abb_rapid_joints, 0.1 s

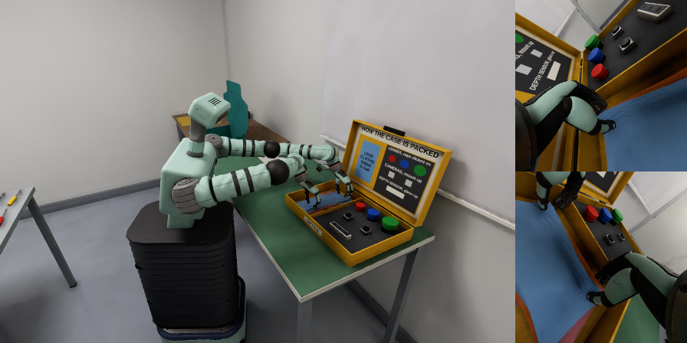R joints 116 17 -98 74 -139 111 -89, 575 29 855, 0 0 -100, 70 -72 0, 26, tips 13 20 104, 18 59 105, 3 58 105. L joints 88 32 -51 46 100 -71 -1, 731 97 858, 1 1 -100, -69 72 0, 26, tips 13 -20 105, 18 -58 105, 4 -59 105. Torso joints 153. Base. Camera 360 -992 1556, -2 89 -46, 100 0 -4
T_ROB_R: MoveAbsJ [116.4,17.5,-98.0,74.1,-138.7,111.2,-89.3], vmax, fine, tool0;
T_ROB_R: g_MoveTo 25.8;
T_ROB_R: Set_thumb [12.8,20.1,104.3];
T_ROB_R: Set_index [17.8,58.8,105.4];
T_ROB_R: Set_middle [3.5,58.3,105.0];
T_ROB_L: MoveAbsJ [88.5,32.0,-50.5,45.9,100.0,-70.6,-1.4], vmax, fine, tool0;
T_ROB_L: g_MoveTo 25.8;
T_ROB_L: Set_thumb [12.6,-20.1,104.8];
T_ROB_L: Set_index [17.8,-58.3,105.5];
T_ROB_L: Set_middle [3.5,-58.6,105.1];
Set_torso [152.5];
Set_base [0.0,0.0,0.0];

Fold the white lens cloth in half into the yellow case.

T_ROB_R: MoveAbsJ [119.5,18.0,-97.5,74.1,-136.8,112.8,-91.3], vmax, fine, tool0;
T_ROB_R: g_MoveTo 26.2;
T_ROB_R: Set_thumb [12.8,20.1,104.5];
T_ROB_R: Set_index [17.9,58.4,105.6];
T_ROB_R: Set_middle [3.5,58.2,105.0];
T_ROB_L: MoveAbsJ [89.9,33.9,-49.9,48.2,101.3,-73.8,1.2], vmax, fine, tool0;
T_ROB_L: g_MoveTo 26.1;
T_ROB_L: Set_thumb [12.8,-20.3,104.9];
T_ROB_L: Set_index [17.8,-58.2,105.5];
T_ROB_L: Set_middle [3.6,-58.5,105.5];
